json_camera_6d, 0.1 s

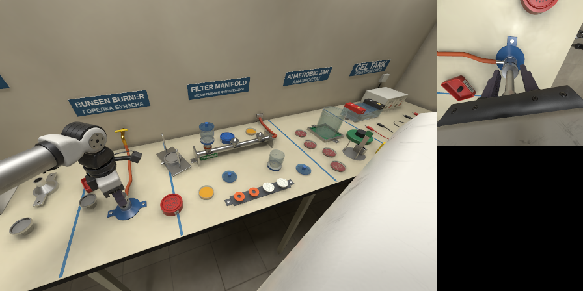R -302 155 542, 0 77 63, 62 50 -61, 42. Base. Camera 535, 0 -78 -63
{"arm": {"position": [-0.302, 0.155, 0.542], "rotation": [0.788, -0.388, 0.479, 0.616, 0.501, -0.607], "gripper": 0.042}, "base": [0.000, 0.000, 0.000]}

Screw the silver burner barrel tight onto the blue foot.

{"arm": {"position": [-0.302, 0.155, 0.542], "rotation": [0.788, -0.387, 0.479, 0.616, 0.501, -0.608], "gripper": 0.022}, "base": [0.000, 0.000, 0.000]}
